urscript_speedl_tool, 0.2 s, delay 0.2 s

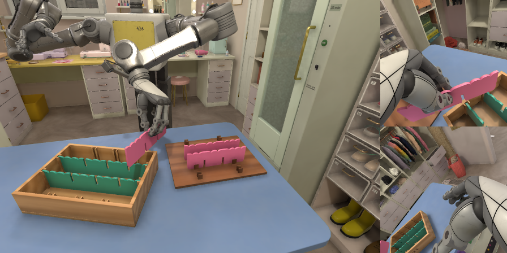R -547 109 818, 67 42 -61, -72 20 -66, 104, tips 9 -10 133, 25 112 135, 7 113 135, -11 113 131. L -108 297 505, -10 93 -35, -92 4 38, 1, tips 17 -41 134, 25 -58 135, 7 -58 135, -11 -46 60. Base. Camera 454, 1 49 87, 100 -1 0

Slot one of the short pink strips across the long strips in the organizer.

speedl(in_tool([-0.002, 0.003, -0.003, 0.00, 0.00, 0.00]), a=5) # right
rq_move(0) # right
set_thumb([0.000, 0.000, 0.000]) # right
set_index([0.000, 0.000, 0.000]) # right
set_middle([0.000, 0.000, 0.000]) # right
set_ring([0.000, 0.000, 0.000]) # right
speedl(in_tool([0.110, 0.099, 0.086, 0.16, -0.03, -0.38]), a=5) # left
rq_move(255) # left
set_thumb([0.000, 0.000, 0.000]) # left
set_index([0.000, 0.000, 0.000]) # left
set_middle([0.000, 0.000, 0.000]) # left
set_ring([0.000, 0.000, 0.000]) # left
set_base([0.000, 0.000, 0.00])
